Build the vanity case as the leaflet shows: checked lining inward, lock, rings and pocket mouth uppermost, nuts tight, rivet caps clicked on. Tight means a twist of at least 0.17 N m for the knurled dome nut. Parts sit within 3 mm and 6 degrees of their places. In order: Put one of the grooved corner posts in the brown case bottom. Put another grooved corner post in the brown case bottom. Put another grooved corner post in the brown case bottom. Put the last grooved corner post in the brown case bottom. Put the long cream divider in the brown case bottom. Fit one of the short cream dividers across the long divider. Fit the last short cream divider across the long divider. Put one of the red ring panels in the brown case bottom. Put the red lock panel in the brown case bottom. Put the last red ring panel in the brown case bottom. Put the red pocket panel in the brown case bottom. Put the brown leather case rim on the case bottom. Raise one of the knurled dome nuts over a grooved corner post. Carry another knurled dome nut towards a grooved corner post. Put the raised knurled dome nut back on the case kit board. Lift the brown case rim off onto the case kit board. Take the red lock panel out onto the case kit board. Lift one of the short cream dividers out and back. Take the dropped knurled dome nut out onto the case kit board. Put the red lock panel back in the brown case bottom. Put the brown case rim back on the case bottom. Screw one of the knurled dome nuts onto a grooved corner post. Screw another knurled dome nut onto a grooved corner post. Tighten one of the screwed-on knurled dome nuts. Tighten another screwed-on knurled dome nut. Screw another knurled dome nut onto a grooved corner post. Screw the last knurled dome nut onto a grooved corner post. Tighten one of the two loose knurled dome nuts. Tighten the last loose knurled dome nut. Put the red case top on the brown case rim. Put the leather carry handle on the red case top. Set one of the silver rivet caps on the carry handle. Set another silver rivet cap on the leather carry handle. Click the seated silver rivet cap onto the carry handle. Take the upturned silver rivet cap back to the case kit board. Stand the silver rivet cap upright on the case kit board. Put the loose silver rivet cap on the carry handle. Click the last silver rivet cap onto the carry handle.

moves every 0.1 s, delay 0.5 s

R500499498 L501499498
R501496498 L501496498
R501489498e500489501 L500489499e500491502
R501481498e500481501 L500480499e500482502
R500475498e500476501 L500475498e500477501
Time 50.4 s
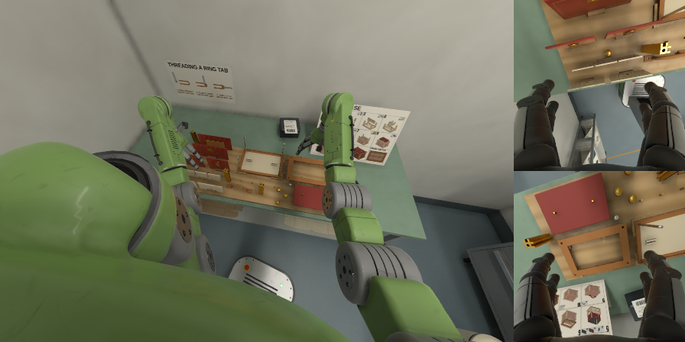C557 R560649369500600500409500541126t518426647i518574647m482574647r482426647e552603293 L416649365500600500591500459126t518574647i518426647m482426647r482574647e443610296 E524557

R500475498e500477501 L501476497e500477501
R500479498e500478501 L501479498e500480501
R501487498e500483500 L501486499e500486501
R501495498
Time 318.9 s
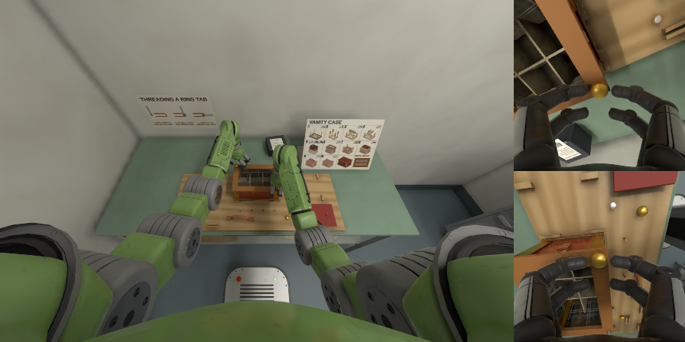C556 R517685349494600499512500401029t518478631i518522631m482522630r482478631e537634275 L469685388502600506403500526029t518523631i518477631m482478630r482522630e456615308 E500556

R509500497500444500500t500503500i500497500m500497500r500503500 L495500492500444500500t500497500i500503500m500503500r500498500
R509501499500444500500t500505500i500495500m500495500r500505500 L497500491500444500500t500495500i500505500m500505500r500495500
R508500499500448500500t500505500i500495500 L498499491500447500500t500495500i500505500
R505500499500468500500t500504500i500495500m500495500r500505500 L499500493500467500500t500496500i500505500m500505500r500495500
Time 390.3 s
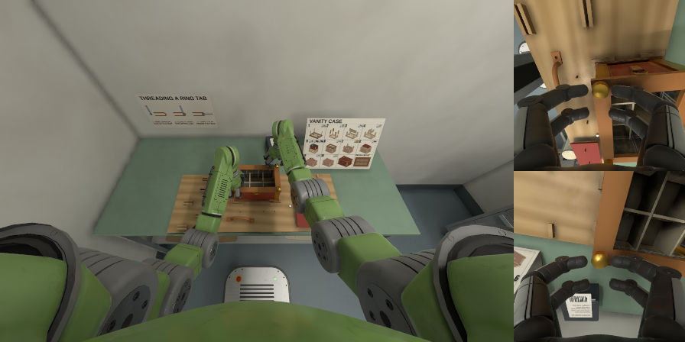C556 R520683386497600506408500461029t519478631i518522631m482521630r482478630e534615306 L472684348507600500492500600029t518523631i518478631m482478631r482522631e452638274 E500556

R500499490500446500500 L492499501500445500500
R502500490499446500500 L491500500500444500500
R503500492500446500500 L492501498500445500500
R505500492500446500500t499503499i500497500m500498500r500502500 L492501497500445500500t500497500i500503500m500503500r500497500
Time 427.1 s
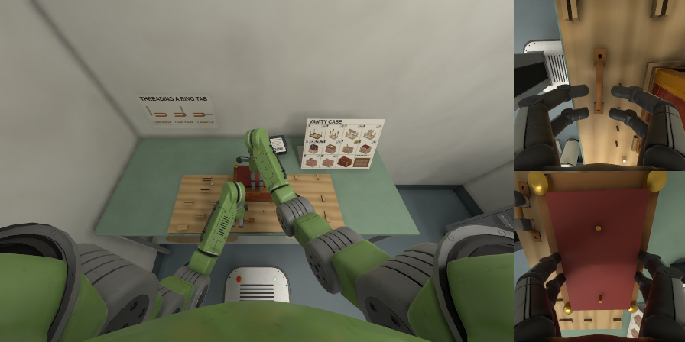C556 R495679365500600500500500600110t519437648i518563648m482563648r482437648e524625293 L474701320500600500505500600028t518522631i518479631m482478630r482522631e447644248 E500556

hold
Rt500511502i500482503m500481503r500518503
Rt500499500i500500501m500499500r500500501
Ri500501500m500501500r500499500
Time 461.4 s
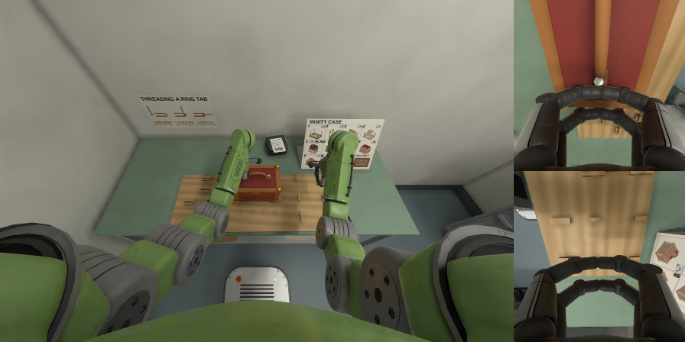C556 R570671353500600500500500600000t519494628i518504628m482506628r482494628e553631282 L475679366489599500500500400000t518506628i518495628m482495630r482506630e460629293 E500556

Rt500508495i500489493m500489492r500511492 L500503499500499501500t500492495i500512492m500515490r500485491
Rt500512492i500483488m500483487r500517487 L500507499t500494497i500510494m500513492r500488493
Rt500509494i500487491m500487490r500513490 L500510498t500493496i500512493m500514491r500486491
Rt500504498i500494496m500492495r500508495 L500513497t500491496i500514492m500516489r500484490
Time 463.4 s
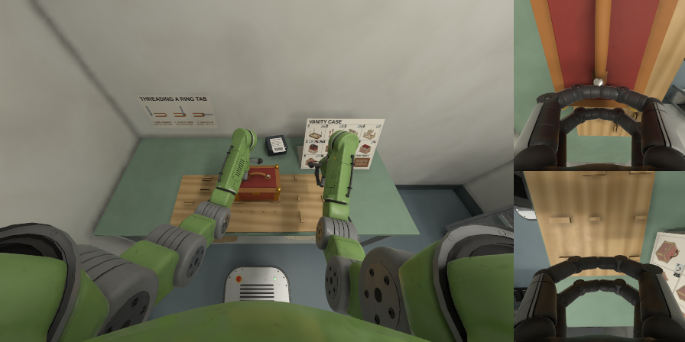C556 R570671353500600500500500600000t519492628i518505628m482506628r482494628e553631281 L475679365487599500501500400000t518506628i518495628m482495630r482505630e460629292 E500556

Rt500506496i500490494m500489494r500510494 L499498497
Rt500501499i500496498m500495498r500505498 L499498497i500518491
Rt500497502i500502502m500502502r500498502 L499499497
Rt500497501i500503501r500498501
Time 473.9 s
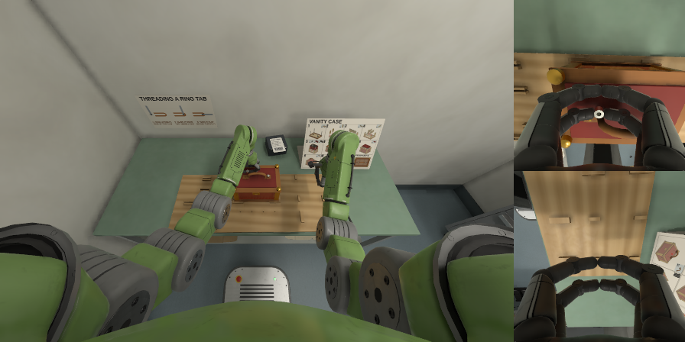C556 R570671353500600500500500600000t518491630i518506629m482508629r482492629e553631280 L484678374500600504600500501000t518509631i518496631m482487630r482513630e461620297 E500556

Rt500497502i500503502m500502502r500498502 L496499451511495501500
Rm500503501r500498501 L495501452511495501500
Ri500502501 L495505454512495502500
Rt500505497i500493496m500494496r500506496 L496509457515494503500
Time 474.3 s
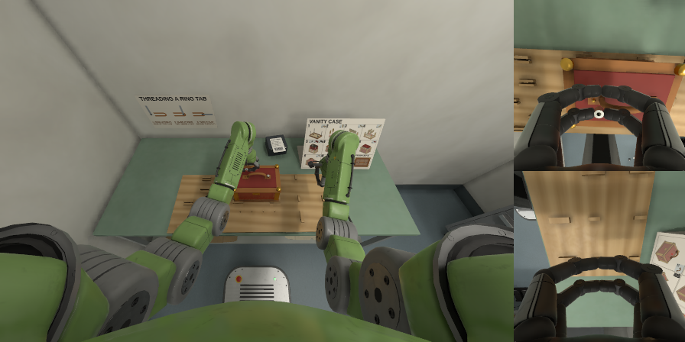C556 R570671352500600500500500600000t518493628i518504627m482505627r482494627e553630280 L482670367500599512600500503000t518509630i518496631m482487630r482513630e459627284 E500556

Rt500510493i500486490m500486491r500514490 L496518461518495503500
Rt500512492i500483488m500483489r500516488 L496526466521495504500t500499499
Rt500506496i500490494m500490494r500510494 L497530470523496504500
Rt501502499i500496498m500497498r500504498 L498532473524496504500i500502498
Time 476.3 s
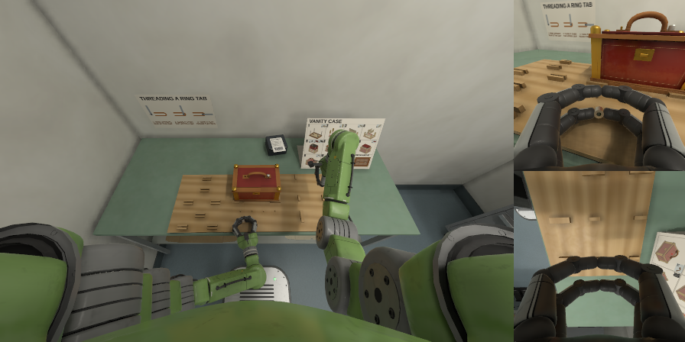C556 R570671353500600500500500600000t519491629i518505629m482507629r482493629e553630281 L478706320475510596597500525000t518509630i518496630m482487630r482513630e441646243 E500556

Rt499501499i500496498m500496498r500505498
Rt500497501i500502501m500502501r500499501
Ri500503501
Rt500498501 L500500500
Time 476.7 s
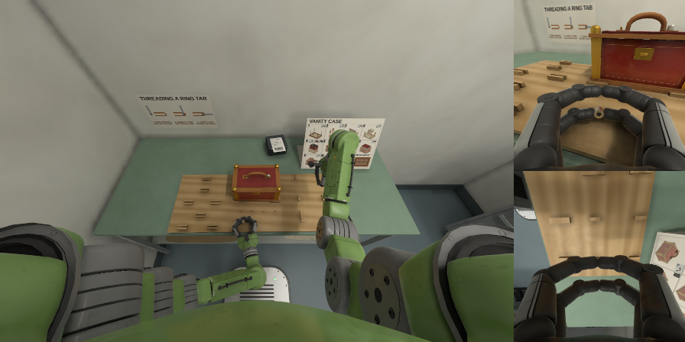C556 R570671353500600500500500600000t519493628i518504628m482506628r482494628e553630281 L478706320475510596597500525000t518509630i518496630m482487630r482513630e441646243 E500556

Rt500502500i500498499m500497499r500503499 L500501500
Rt500507496i500490494m500489494r500510494 L500502500499500500500
Rt500512492i500483488m500483488r500516488 L500503500
Rt500509494i500487491m500487491r500513491
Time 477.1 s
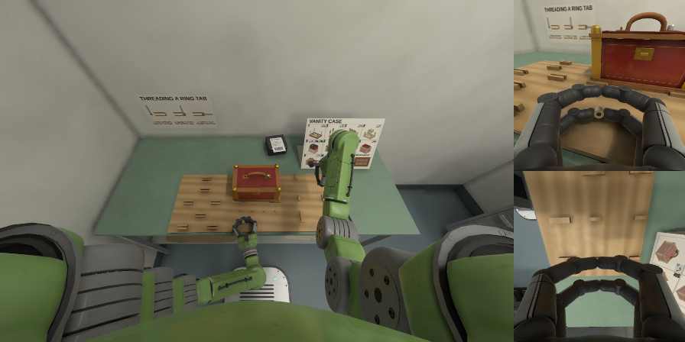C556 R570671353500600500500500600000t519491629i518506628m482507628r482493628e553630281 L478706320475510596597500525000t518509630i518496630m482487630r482513630e441646243 E500556

Rt500504498i500493496m500492496r500508496
Rt500499501i500499500m500498500r500502500 L500500499t500502500i500498500m500501500r500499500
Rt500497502i500503502m500501501r500499501 Lt500509500i500489500m500496500r500504500
Lt500513502i500483501m500493501r500508501
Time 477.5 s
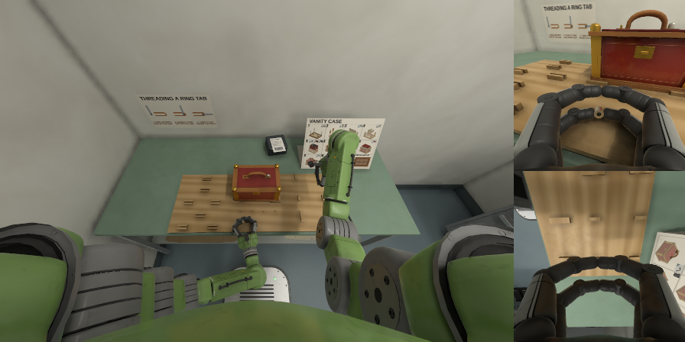C556 R570671353500600500500500600000t519493628i518504627m482506628r482494628e553630281 L478707320475511596597500525000t518509630i518496630m482487630r482513630e441646244 E500556

Rm500501500r500499500 Lt500511501m500492501
Rt500505497i500493496m500494496r500506496 Lm500495500
Rt500510493i500486490m500486490r500514490 Lt500501499i500496500r500502500
Rt500512492i500483488m500484488r500516488 Li500499500
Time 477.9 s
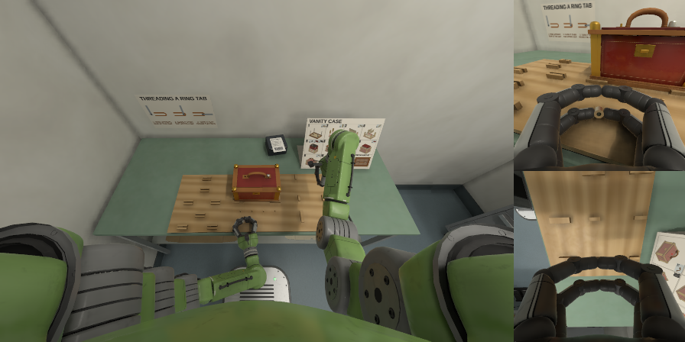C556 R570671353500600500500500600000t519491629i518505628m482506629r482493629e553630281 L478707320475511596597500525002t518511630i518493630m482486630r482514630e442646244 E500556

Rt500506497i500490494m500490494r500510494
Rt500501500i500496499m500496498r500504498
Rt500497502i500502502m500501501r500499501
Ri500503501
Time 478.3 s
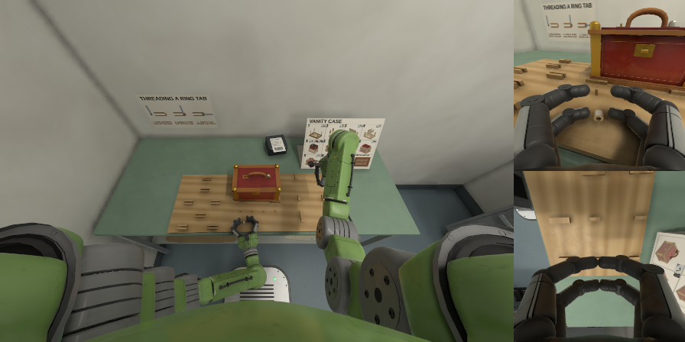C556 R570671353500600500500500600000t519493628i518504628m482506628r482494628e553630281 L478707320475511596597500525027t518522631i518479631m482479630r482521631e442646244 E500556

Rr500499501
Rt500502498i500498498m500497498r500503498 L499499499
Rt500507495i500490493m500490493r500510493
Rt500512492i500483488m500484488r500516488 L500499499
Rt500509495i500487492m500487491r500513491
Rt500504499i500493497m500493496r500507496 L500499499
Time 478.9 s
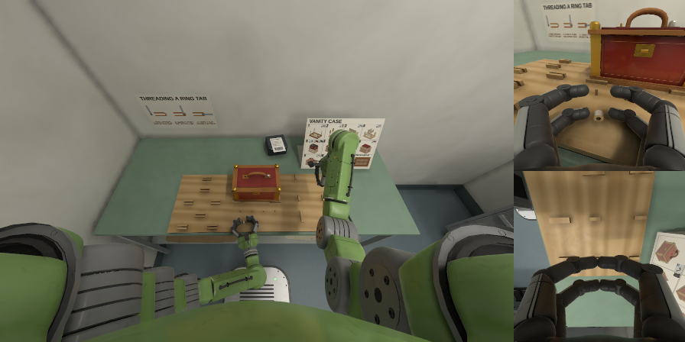C556 R570671353500600500500500600000t519491630i518506629m482507629r482493629e553630281 L478707320475511596597500525027t518521630i518479631m482479630r482521631e442646244 E500556

Rt500499501i500499500m500499500r500501500 L499498499
Rt500497501i500503501m500502501r500498501 L499494499
L499491499499500499500
L499493500490500497500
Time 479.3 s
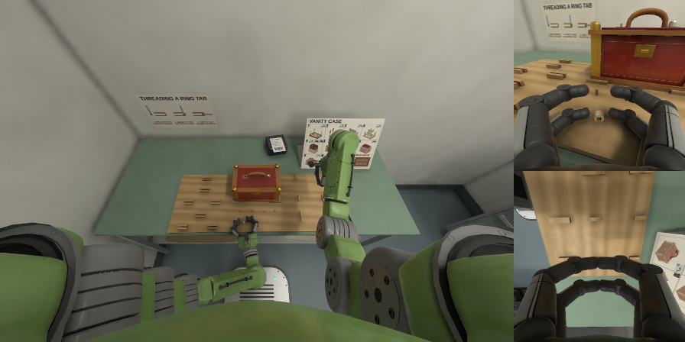C556 R570671353500600500500500600000t519493627i518504627m482506628r482494628e553630281 L478707320475511596597500525027t518521630i518479631m482479630r482521631e442646244 E500556

Rt500505497i500493496m500493496r500507496 L499498501479499495500
Rt500510494i500486491m500485491r500515491 L498500501471499493500
Rt500512493i500483489m500483489r500517489 L499500501468500491500
Rt500506497i500490494m500489494r500511494 L500500502467501490500
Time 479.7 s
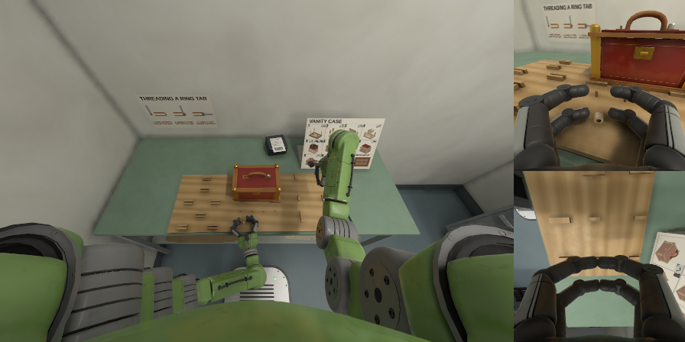C556 R570671353500600500500500600000t519491629i518506629m482507629r482492629e553630281 L478705320475512596597500525027t518521630i518479631m482479630r482521631e439646243 E500556

Rt500501499i500496498m500495497r500505497 L500501502466500491500
Rt500497502i500502502m500501501r500499501 L500501502466500491500
L500501503466500491500
Ri500503501 L500502504466500491500
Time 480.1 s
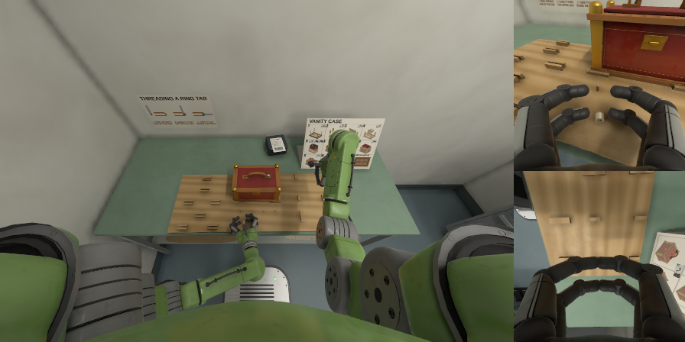C556 R570671353500600500500500600000t519493628i518504627m482506628r482494628e553630281 L478706321477549584597501526027t518521630i518479631m482479630r482521631e429643237 E500556

Rt500501499i500498498m500497498r500503498 L500503503467501491500
Rt500507495i500490493m500490493r500511493 L500502503473501492500
Rt500512492i500483488m500483488r500517488 L500501502480500495500
Rm500485489r500515489 L499500499489500498500
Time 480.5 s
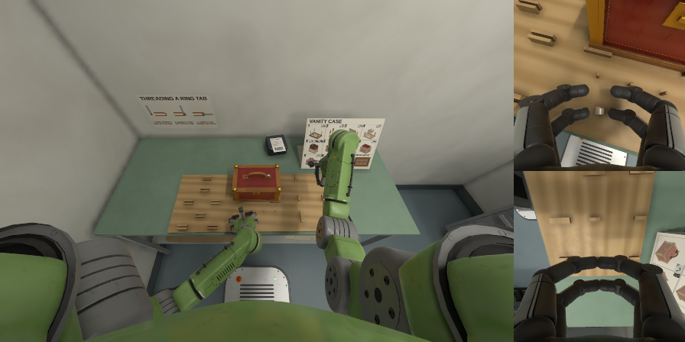C556 R570670353500600500500500600000t519491629i518506629m482507629r482493629e553630282 L478708321486585550597501526027t518521630i518479631m482479630r482521631e435643233 E500556

Rt499506497i500491494m500490493r500510493
Rt499501499i500497498m500497498r500503498 L499500498
Rt500497502i500503502m500503502r500497502
Rr500497501 L500501499
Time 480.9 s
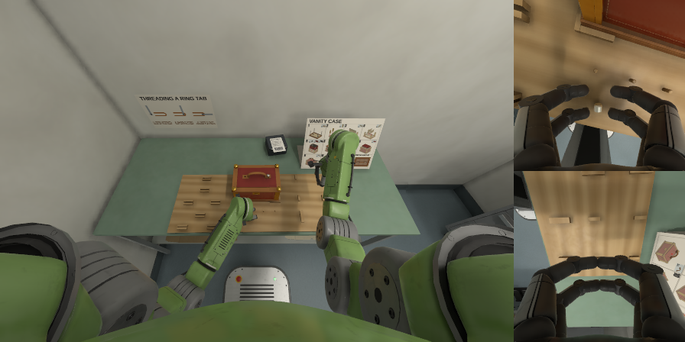C556 R570671353500600500500500600000t519493628i518504627m482506628r482494628e553630281 L478709322497599513597500525027t518521630i518479631m482479630r482521631e445643244 E500556

Rt500498501m500502501 L500507498
Rt500502499i500497498m500497498r500503498 L499512497
Rt500508495i500489493m500489493r500511493 L499512497
Rt500512492i500483488m500483488r500518488 L499510497
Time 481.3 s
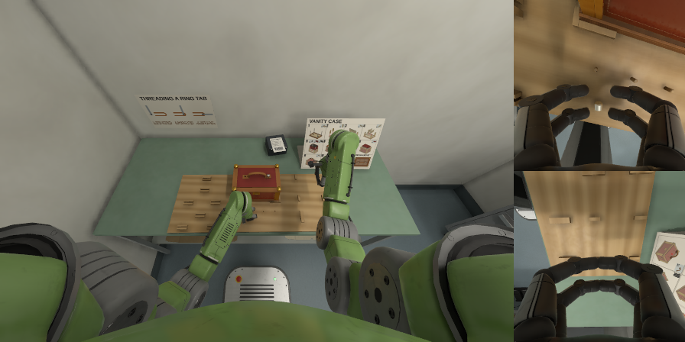C556 R570670353500600500500500600000t518492628i518505628m482506628r482494628e553630281 L478709322497599510597500525027t518521630i518479631m482479630r482521631e446643246 E500556

Rt500509494i500487491m500487491r500514491 L499506498
Rt500504498i500493496m500492496r500508496
Rt500499501i500499500m500499500r500501500 Lm500500501
Rt500497502i500502502m500502502r500498502 Lt500497500i500503500m500502501r500498501
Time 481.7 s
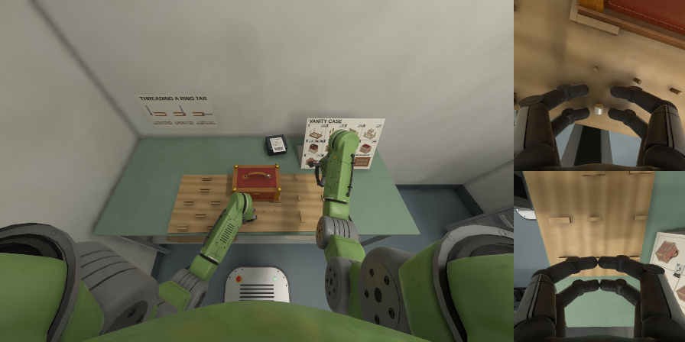C556 R570671353500600500500500600000t519492628i518505628m482506628r482494628e553630281 L478713321497599510597501525027t518521630i518479631m482479630r482521631e446643245 E500556

Rm500502501r500498501 Lt500495500i500505500m500504501r500496501
Li500505500
Rt500505497i500494496m500494496r500506496 Lt500496500i500505499m500505500r500495500
Rt500510493i500486490m500486490r500514490 Li500506499m500505500r500495500
Rt500512492i500484488m500484488r500516489 Lt500498500m500505500r500495500
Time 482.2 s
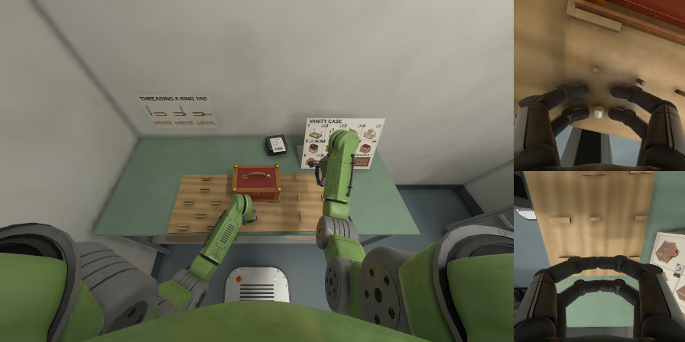C556 R570671353500600500500500600000t519492629i518505628m482506628r482494628e553630281 L478714321497599510597500525026t518521630i518479631m482479630r482521630e446643246 E500556

Rt500507496i500490494m500490494r500510494 Lt500497500i500505500
Rt500502499i500496498m500496498r500503499 Lt500497500i500504500m500504501r500496501
Rt500497502i500502502m500502502r500497502 Lt500497500i500504501m500501501r500501501
Ri500503501 Lt500496500i500505500m500499500
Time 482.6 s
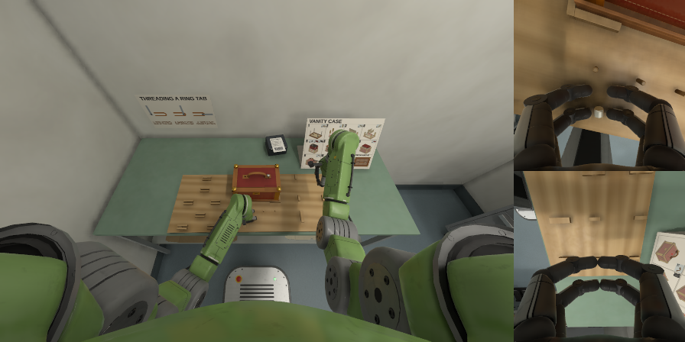C556 R570671353500600500500500600000t519491629i518505629m482507629r482493628e553630281 L478714321497599510597500525017t518516630i518484631m482482630r482518630e446643246 E500556

Rm500502501 Lt500496500i500505500m500499500r500501500
Rt500502498i500498498m500498498r500502498 Lt500496500i500505500
Rt500507495i500490493m500490493r500511493 Lt500496500i500503500
Rt500512492i500483488m500483488r500517488 Lt500496500
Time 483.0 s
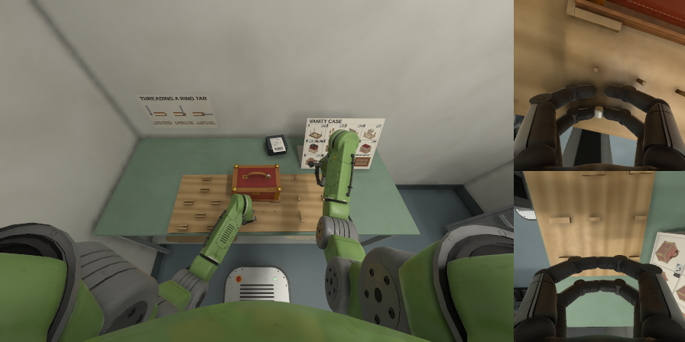C556 R570671353500600500500500600000t519493628i518504628m482506628r482494627e553630281 L478714321497599510597500525007t518513631i518490630m482486630r482513630e446643246 E500556

Rt500509495i500487492m500487492r500513492 Lt500498500i500501499
Rt500504499i500493497m500493497r500506497 Lt500499498i500504497m500502499r500498499
Rt500499501i500499500m500499500r500500501
Rt500497502i500502502m500502502r500497502 Lt500499498i500505497m500503499r500497499
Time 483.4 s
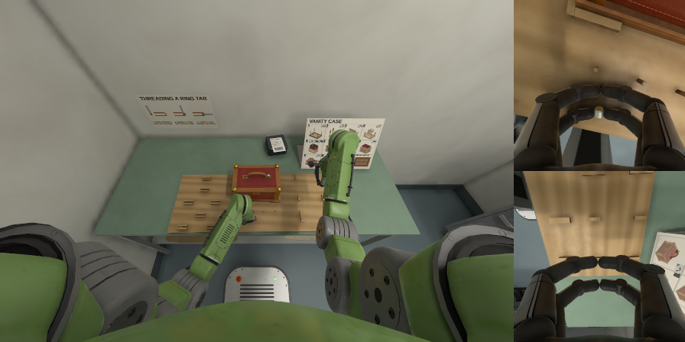C556 R570671353500600500500500600000t519491629i518506628m482507628r482493628e553630281 L478715321497599510597500525000t518509631i518495631m482486630r482514630e446643246 E500556

Ri500503501m500502501 Li500505498m500503500r500497500
hold
Rt500505497i500494496m500494496r500507496
Rt499510493i500486490m500486490r500515490 L500500499501500500500
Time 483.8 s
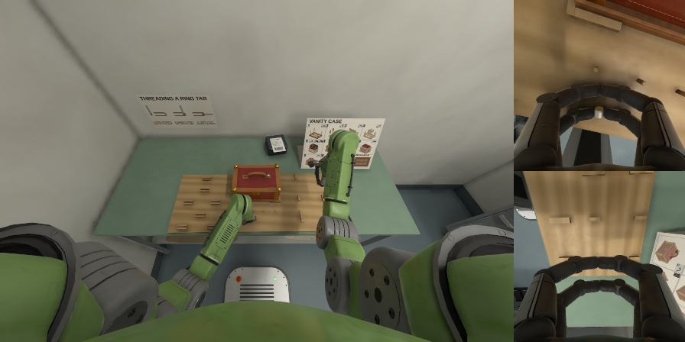C556 R570671353500600500500500600000t519493629i518504628m482506628r482494628e553630281 L478715321497599510597500525000t518508630i518495631m482486629r482514629e446643246 E500556

Rt499512492i500483488m500484488r500517488 L500496499505500501500
Rt500508495i500487492m500487492r500513492 L499491498511500503500
Rt500503498i500493496m500493496r500506496 L500491497519500505500i500503498
Rt500499500i500499500m500499500r500500501 L500493495525500507500
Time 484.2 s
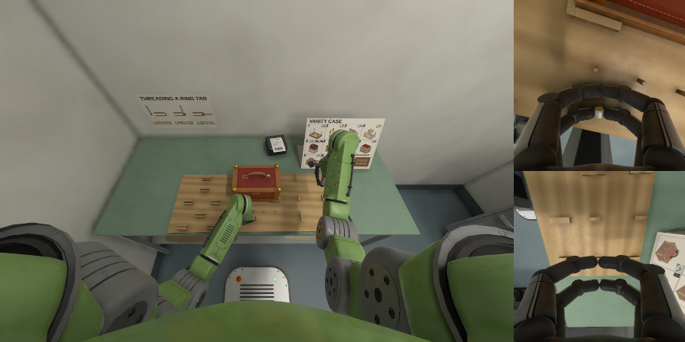C556 R570671353500600500500500600000t519491629i518506629m482507629r482492629e553630281 L478715321497599510597500525000t518508630i518496631m482487630r482513630e446643245 E500556

Rt500497502i500503502m500503502r500497502 L500495495528500507500
Rt500497501i500503501 L500496495529500507500t500499499
L501496496529500507500
Rt500505497i500493496m500493496r500507496 L501497496529500507500
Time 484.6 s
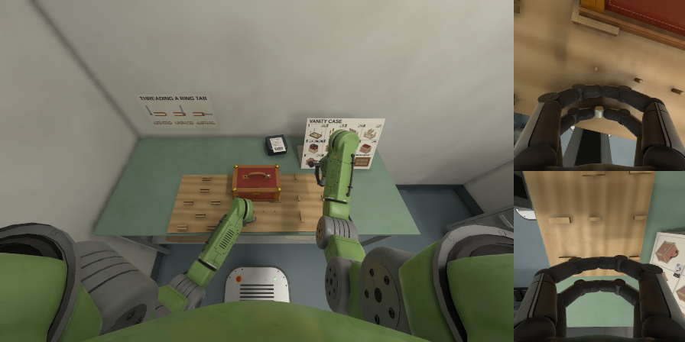C556 R570671353500600500500500600000t518494628i518504628m482505627r482495627e553630281 L478712321494598521597501525000t518508630i518496631m482487630r482513630e444643242 E500556

Rt500511494i500486491m500485491r500514491 L501498497529500507500
Rt500512492i500483488m500483488r500517488 L500498497529501507500i500502498
Rt500508495i500488492m500487491r500513491 L500497497528501507500
Rt500503498i500493496m500494496r500507496 L501497497525500506500
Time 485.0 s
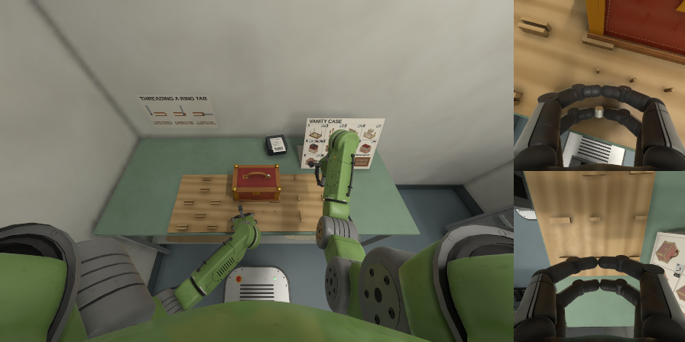C556 R570670353500600500500500600001t518490629i518507629m482508629r482492629e553630282 L478710320483577561597501526000t518509630i518496630m482487630r482513630e432642233 E500556

Rt500499501i500499500m500499500r500501500 L501498498519500504500
Rt500497501i500502501m500503501r500497501 L500499499512500503500
Ri500503501 L499501499506500502500
L499503499
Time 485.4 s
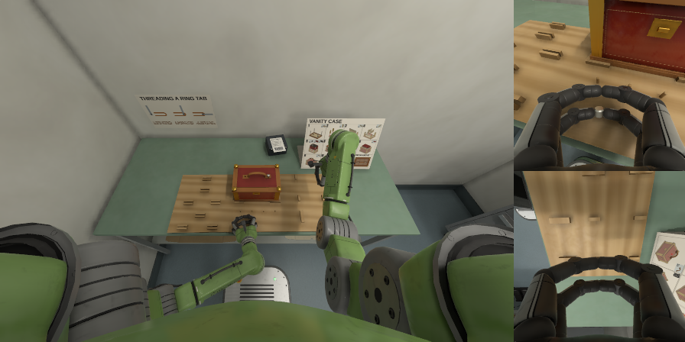C556 R570671353500600500500500600000t518494628i518504627m482505628r482494627e553630281 L478708320477544587597500525000t518509630i518496630m482487630r482513630e430644238 E500556

Rt500505497i500494496m500493496r500507496 L499504499
Rt500510494i500486491m500486491r500514491 L500503500
Rt500511493i500483489m500483489r500517489 L500502499
Rt500506497i500490494m500490494r500510494 Li500502499
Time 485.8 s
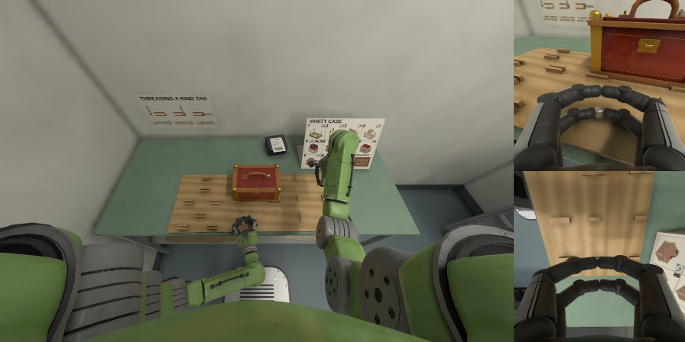C556 R570671353500600500500500600000t518491629i518506629m482508629r482492628e553630281 L478707320476524594597500525000t518509630i518496630m482487630r482513630e435645241 E500556

Rt500501500i500496499m500496499r500504499 Lt500502500i500497500m500500499r500500499
Rt500497502i500502502m500502502r500498502 Lt500509500i500489501m500496500r500504500
Ri500503501m500503501r500497501 Lt500513501i500483500m500493500r500507500
Rr500498501 Lm500493501r500508501
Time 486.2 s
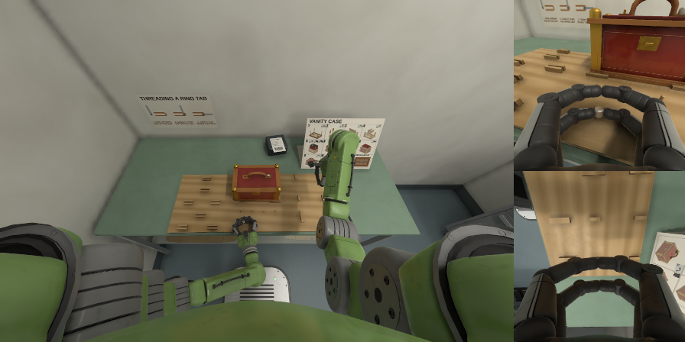C556 R570671353500600500500500600000t518493627i518504627m482505627r482494627e553630281 L478708320476524594597500525000t518509630i518496630m482487630r482513630e436645242 E500556

Rt500502499i500498498m500498498r500502498 Lt500506500i500491500r500505500
Rt500507495i500490493m500489493r500510493
Rt500512492i500483488m500483488r500517488 Lm500499500
Rt500509495i500487492m500487492r500513492 Lt500499500
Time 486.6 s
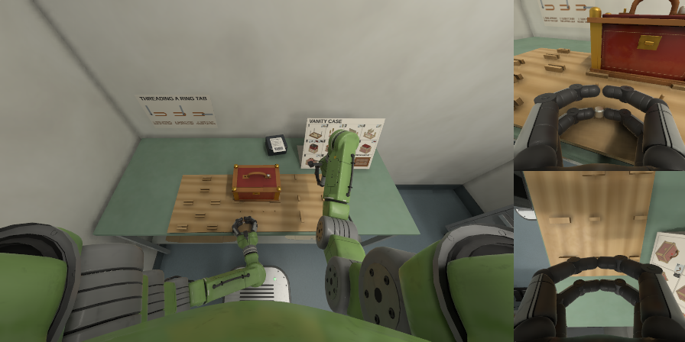C556 R570671353500600500500500600000t518491629i518506629m482507629r482493629e553630281 L478708320476524594597500525013t518516630i518487630m482484630r482516630e436645242 E500556

Rt501504498i500493497m500493497r500507497
Rt501499501i500499501m500500501r500500501
Rt500497502i500502502m500503502r500497502
Ri500503501
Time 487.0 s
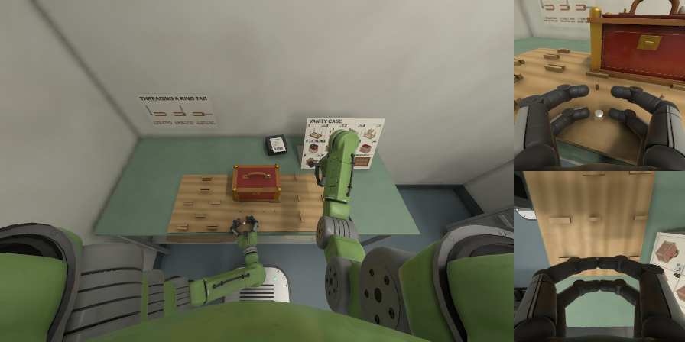C556 R570671353500600500500500600000t518493628i518504627m482505627r482494627e553630281 L478708320476524594597500525027t518522630i518479630m482479631r482521630e436645242 E500556

Rt500499500i500502500 L499499500
Rt500505497i500494496m500493496r500507496
Rt500510493i500486490m500485490r500514490 L500499499
Rt500512492i500483488m500483488r500517488 L500498499
Rt500506496i500490494m500490494r500510494 L500493499
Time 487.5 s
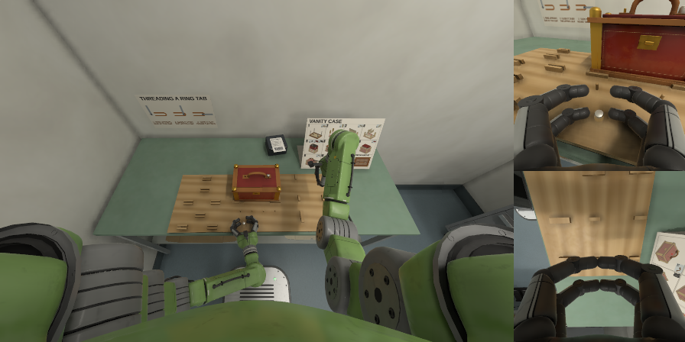C556 R570671353500600500500500600000t518491630i518505629m482507629r482493629e553630281 L478708320476524594597500525026t518521631i518479630m482479631r482521630e436645242 E500556

Rt500501499i500496498m500496498r500504498 L499489499
Rt500497502i500502502m500502502r500498502 L500486499
L499487499
Ri500503501m500502501r500498501 L500491499
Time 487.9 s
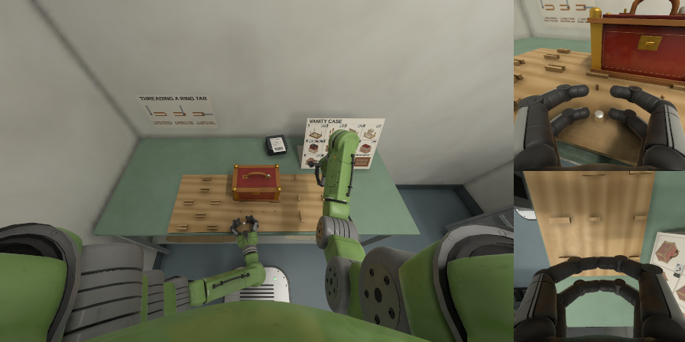C556 R570671353500600500500500600000t518493628i518504627m482505627r482494627e553630281 L478708320476524594597500525026t518521631i518479630m482479631r482521630e436645242 E500556

Rt500502499i500498498m500498498r500502498
Rt500507495i500490493m500490493r500510493
Rt500512492i500483488m500483488r500517488
Rt500509494i500487491m500487491r500513492
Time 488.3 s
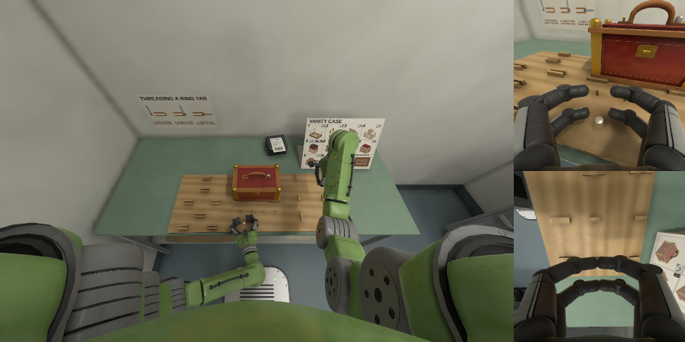C556 R570671353500600500500500600000t518491629i518506629m482507629r482493629e553630281 L478703320476525594597500525026t518521631i518479630m482479631r482521630e432644240 E500556

Rt500504498i500493496m500493496r500507497
Rt500499501i500499500m500499500r500501501 L500500498494498498500t500499499i500502499m500502499r500498499
Rt500497502i500503502m500502502r500498502 L501501497482496495500t500497499i500505498m500505498r500495498
Rm500502501 L502502495470493491500t500499500i500501500m500502500r500499500
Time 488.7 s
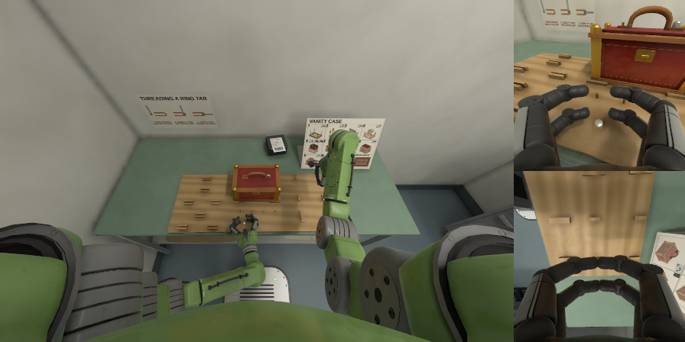C556 R570671353500600500500500600000t518493628i518504627m482505627r482494627e553630281 L478702320476524594597500525026t518521631i518479630m482479631r482521630e432644240 E500556

L502503493460491487500t500497499i500503499m500504499r500497499
Rt500505497i500493496m500494496r500506496 L504503492454491483500t500501501i500498502m500498502r500502502
Rt500510493i500486490m500486490r500514490 L504504493453491481500i500499501m500498501
Rt500512492i500483488m500484488r500516488 L504504494455491480500
Rt500506497i500490494m500490494r500510494 L504504495458491479500
